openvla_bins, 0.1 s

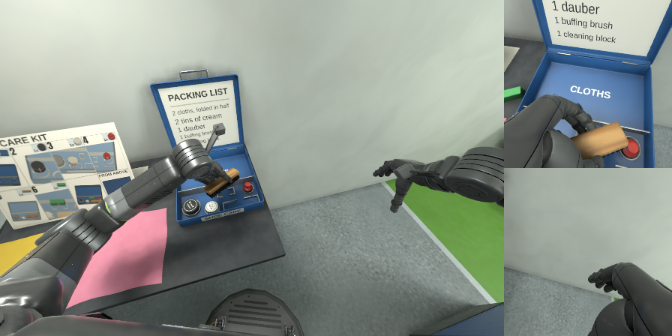R 375 60 528, 0 66 75, 9 -75 66, 96, tips 15 -12 123, 21 106 124, 4 106 125, -13 107 122, -28 104 102. L -92 32 636, 54 47 70, 68 25 -69, 31, tips 15 -24 124, 24 -70 125, 6 -71 125, -10 -42 56, -22 -42 51. Base. Head 5 48. Camera 631, 0 -66 -75

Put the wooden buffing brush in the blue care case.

128 128 128 128 128 128 255 128 128 128 128 128 128 128 128 128 128 128 128 128 128 128 137 134 131 127 139 137 43 128 128 128 128 128 128 128 128 128 128 128 128 128 128 128 128 128 128 128 128
